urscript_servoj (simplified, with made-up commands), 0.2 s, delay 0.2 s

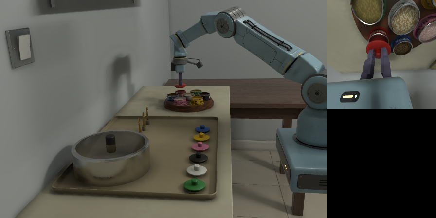R joints 33 54 -15 59 -9 80 -76, 577 -417 96, 1 0 -100, -11 99 0, 15. Torso joints 527. Base. Camera 369 1107 457, 18 -94 -30, -98 -18 -5
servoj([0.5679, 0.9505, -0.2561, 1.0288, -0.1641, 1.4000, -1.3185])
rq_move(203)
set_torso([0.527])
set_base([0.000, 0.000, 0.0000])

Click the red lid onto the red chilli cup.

servoj([0.5575, 0.9808, -0.2774, 1.0636, -0.1071, 1.3276, -1.3150])
rq_move(255)
